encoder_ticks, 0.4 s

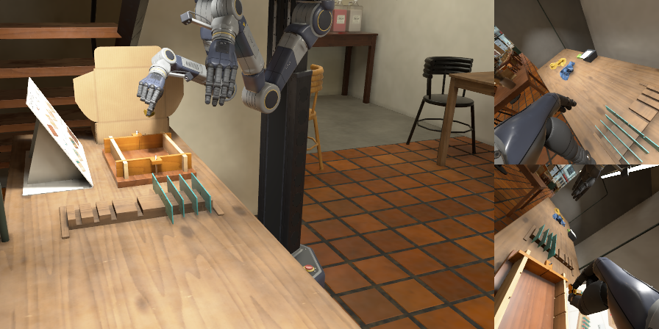R joints -19 -13 33 123 46 -63 -60, 427 -178 940, 46 4 -88, 66 65 38, 2, tips 15 35 124, 16 58 125, 7 45 62, -10 43 56, -22 42 51. L joints -13 46 6 98 -28 -111 35, 553 197 1071, 9 -12 -99, -74 -67 2, 96, tips 15 12 123, 21 -106 124, 4 -106 125, -13 -107 122, -28 -104 102. Torso joints 623. Base. Camera 1479 1014 1328, -75 -56 -34, -61 80 3
1831,1898,2418,3449,2573,1332,1371,2,15,35,124,16,58,125,7,45,62,-10,43,56,-22,42,51,1905,2574,2113,3164,1731,791,2448,96,15,12,123,21,-106,124,4,-106,125,-13,-107,122,-28,-104,102,623,0,0,2048

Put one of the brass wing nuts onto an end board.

1803,2198,2419,3231,2480,1026,1193,0,16,46,121,18,47,122,7,45,63,-10,43,56,-21,42,51,1904,2574,2113,3166,1731,789,2448,96,15,12,123,21,-106,124,4,-106,125,-13,-107,122,-28,-104,102,623,0,0,2048
